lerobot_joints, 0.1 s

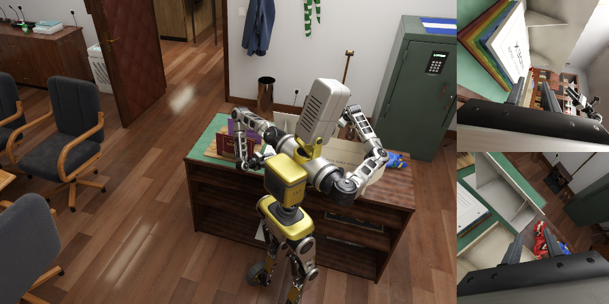R joints 87 -11 -69 62 -115 69 151, 531 212 1131, 39 51 -77, 88 4 47, 42. L joints 141 91 110 123 -93 -99 50, 164 386 923, 98 5 -17, 18 -11 98, 34. Torso joints 466. Base. Camera -799 -767 2170, 39 67 -63, 85 -52 -2
{"right_j1.pos": 87.0, "right_j2.pos": -10.8, "right_j3.pos": -69.5, "right_j4.pos": 62.2, "right_j5.pos": -115.0, "right_j6.pos": 69.0, "right_j7.pos": 150.5, "right_grip.pos": 38, "left_j1.pos": 140.9, "left_j2.pos": 91.0, "left_j3.pos": 110.1, "left_j4.pos": 123.0, "left_j5.pos": -92.9, "left_j6.pos": -99.0, "left_j7.pos": 49.7, "left_grip.pos": 31, "t1.pos": 465.8, "forward.pos": 0.0, "left.pos": 0.0, "turn_left.pos": 0.0}

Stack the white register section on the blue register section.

{"right_j1.pos": 87.0, "right_j2.pos": -10.8, "right_j3.pos": -69.5, "right_j4.pos": 62.2, "right_j5.pos": -115.0, "right_j6.pos": 69.0, "right_j7.pos": 150.5, "right_grip.pos": 38, "left_j1.pos": 139.3, "left_j2.pos": 84.5, "left_j3.pos": 108.5, "left_j4.pos": 124.9, "left_j5.pos": -95.3, "left_j6.pos": -94.3, "left_j7.pos": 45.0, "left_grip.pos": 31, "t1.pos": 465.8, "forward.pos": -0.1, "left.pos": 0.1, "turn_left.pos": 0.0}
